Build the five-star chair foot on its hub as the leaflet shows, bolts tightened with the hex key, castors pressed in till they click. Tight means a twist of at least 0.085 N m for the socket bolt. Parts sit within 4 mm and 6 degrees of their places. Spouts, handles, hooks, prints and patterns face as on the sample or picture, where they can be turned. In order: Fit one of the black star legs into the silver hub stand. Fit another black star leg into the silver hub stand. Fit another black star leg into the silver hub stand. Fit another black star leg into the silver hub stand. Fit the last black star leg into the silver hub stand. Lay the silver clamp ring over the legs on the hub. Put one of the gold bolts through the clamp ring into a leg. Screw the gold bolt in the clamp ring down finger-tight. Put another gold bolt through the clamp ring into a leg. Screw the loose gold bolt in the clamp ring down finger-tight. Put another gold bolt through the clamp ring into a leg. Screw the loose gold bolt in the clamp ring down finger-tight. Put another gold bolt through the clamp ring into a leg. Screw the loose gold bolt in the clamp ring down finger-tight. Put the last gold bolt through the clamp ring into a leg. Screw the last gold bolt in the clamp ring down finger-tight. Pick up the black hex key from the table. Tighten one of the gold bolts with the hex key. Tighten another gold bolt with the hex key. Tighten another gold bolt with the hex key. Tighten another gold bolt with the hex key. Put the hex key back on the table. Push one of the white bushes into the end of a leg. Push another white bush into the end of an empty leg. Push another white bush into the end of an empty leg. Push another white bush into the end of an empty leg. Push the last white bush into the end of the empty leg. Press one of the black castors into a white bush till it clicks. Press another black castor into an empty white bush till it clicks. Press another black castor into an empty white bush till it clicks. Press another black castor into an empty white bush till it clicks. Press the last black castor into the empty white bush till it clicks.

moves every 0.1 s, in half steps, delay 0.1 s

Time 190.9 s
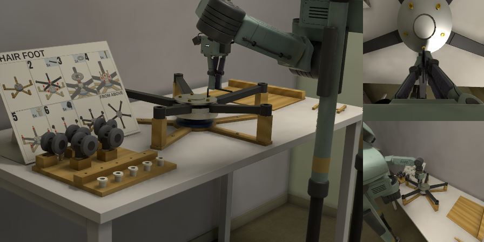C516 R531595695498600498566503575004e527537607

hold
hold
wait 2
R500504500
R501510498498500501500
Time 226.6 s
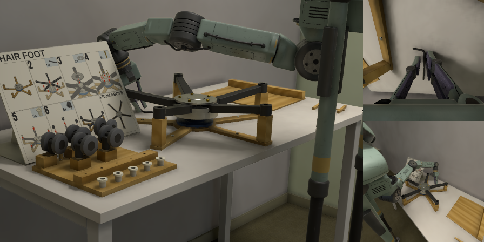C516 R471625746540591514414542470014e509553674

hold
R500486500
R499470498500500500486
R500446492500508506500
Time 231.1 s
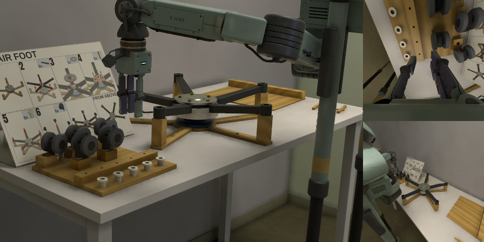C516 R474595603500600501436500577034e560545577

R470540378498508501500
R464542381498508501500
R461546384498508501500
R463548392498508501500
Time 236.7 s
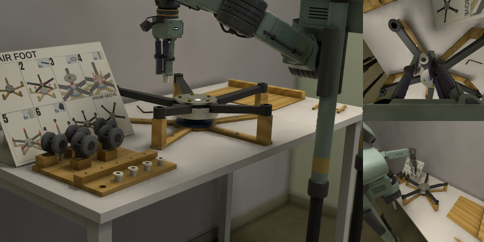C516 R496580681499600500444500583022e533532603

R519498632e437494596
R518500628e449484601
R517502633502500501500e443508609
R513506634e446520612
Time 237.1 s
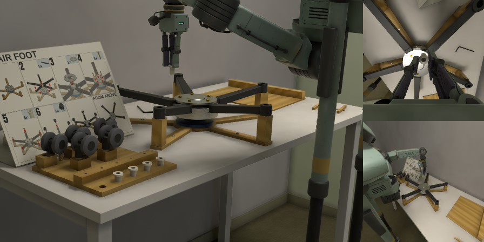C516 R499579704500600500444500583022e523530619

R510512631e457516615
R509514629e470506617
R507518629
R505522628
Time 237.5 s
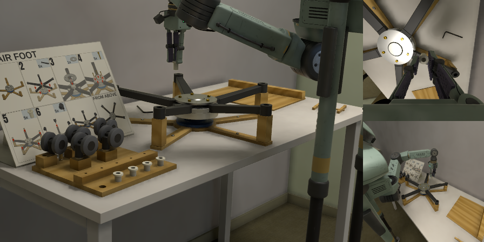C516 R502581735500600500444500583022e513533650

R503522629
R502520627
R502520610
R502520589
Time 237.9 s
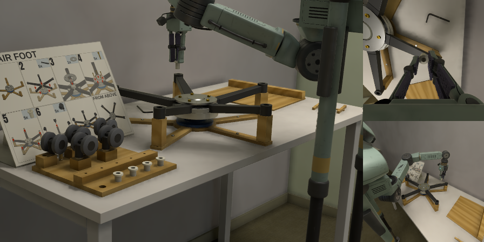C516 R503585761500600500443500583022e514536675

R500522556
R497522526
R495516506
hold
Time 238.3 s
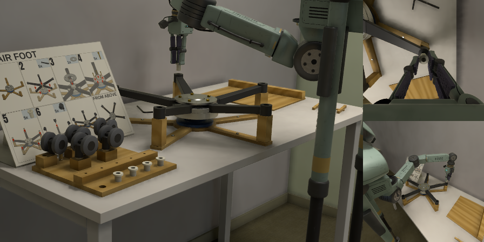C516 R504589771499600500443499582022e515538682

hold
R498500499
hold
hold
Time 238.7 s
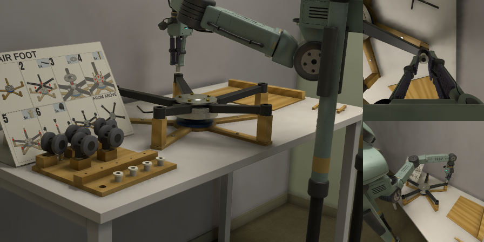C516 R504590771499600501444499583022e515538682

hold
R502502499502500501500
R504504499
R502506499502500501500
R500510500
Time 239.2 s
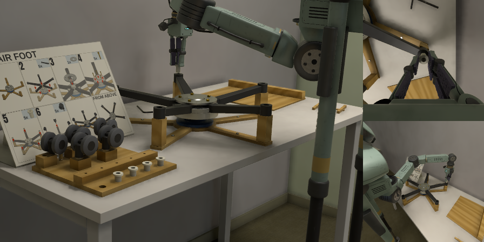C516 R504591771498600502444497583022e515539681

R500516500
R500518500
R500514500
hold
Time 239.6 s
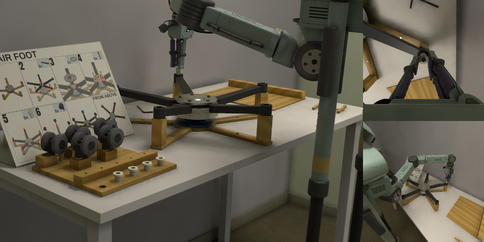C516 R504592771498600503444496583022e514539680

hold
R500508500
R500500500
R500494500
R500488500
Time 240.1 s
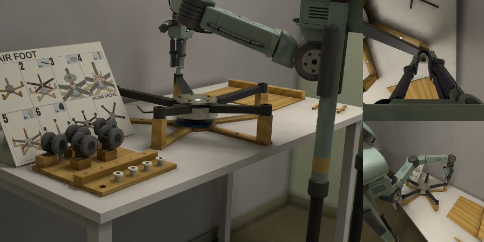C516 R504592771498600502444497583022e514539680

R500488500
hold
hold
hold
hold
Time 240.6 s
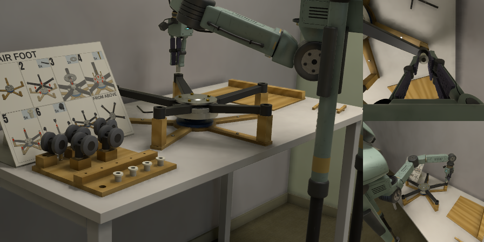C516 R504590771498600502444497582022e515538681

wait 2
R502502501
R502504501501498498500
R502508501
R500510500
R500514500
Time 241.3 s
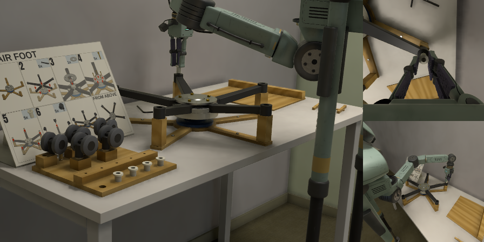C516 R504591772499600503443497582022e514539680

R500516500
R500512500
hold
hold
R500516500
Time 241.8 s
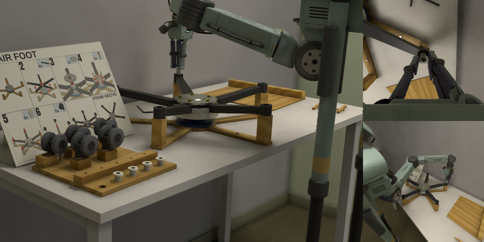C516 R504593772499600503443497582022e514540680

R500524500
R500532500
R500538500
R500542500
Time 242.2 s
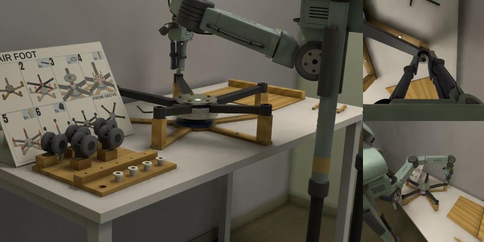C516 R504595771499600503443497582022e514541680

R500542500
R500534500
hold
hold
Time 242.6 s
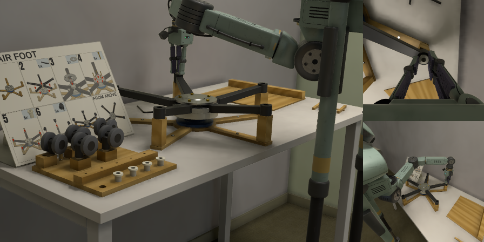C516 R504598771499600503443497582022e513542680

R500512500
R500502500500502500510
R500500500500502500508
hold
hold
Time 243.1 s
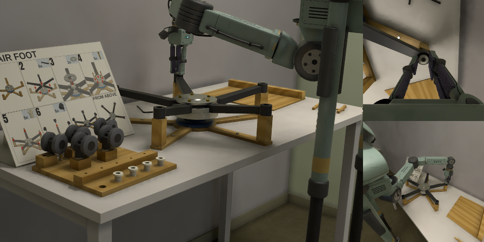C516 R504598772499600503443497582029e513542680

R500498500
R500490500
R500482500500500500470
R500486500
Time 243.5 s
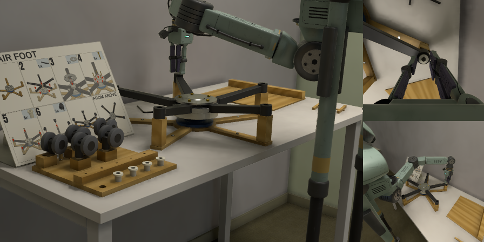C516 R504596771499600503443497582029e513541680

R500494500
hold
hold
hold
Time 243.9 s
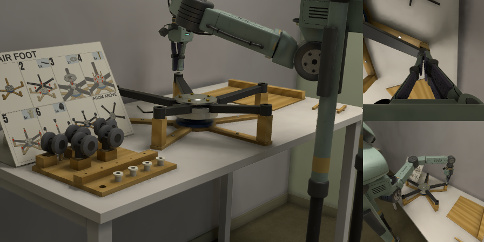C516 R504595771499600503443497582000e514540680

R500502500
R500510500
R500518500
R500522500
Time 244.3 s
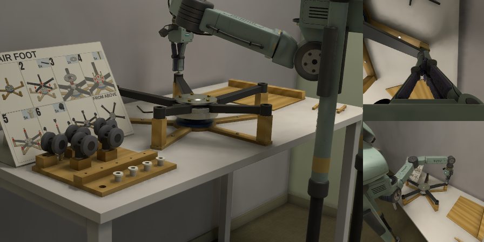C516 R504597771499600503443497582000e514541680

R500522500
R500526500
R500532500
R498532501
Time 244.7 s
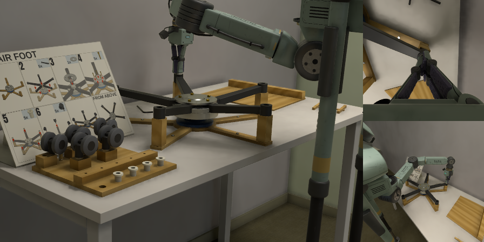C516 R504597771498600504443496582000e513541680

hold
hold
R498518501
R498506501
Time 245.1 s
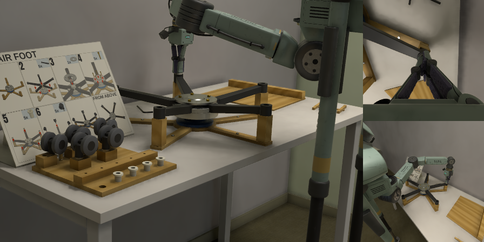C516 R504597771499600503443496582000e513541680

R498494501
R499484498500500500528
R498466488
R498458471
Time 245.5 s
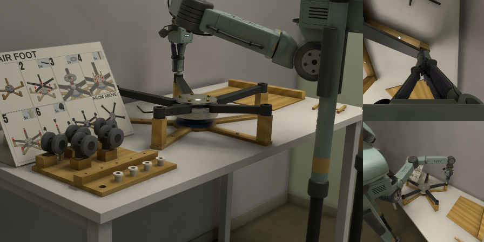C516 R504595771499600503443497582000e514541680

R496470451e493490454
R494488439
R493500448
R496502466
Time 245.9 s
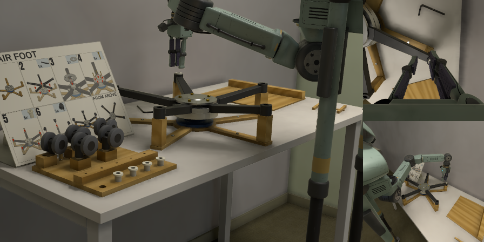C516 R503590761499600503443497582033e513538671

R499502484
hold
hold
hold
B499501500
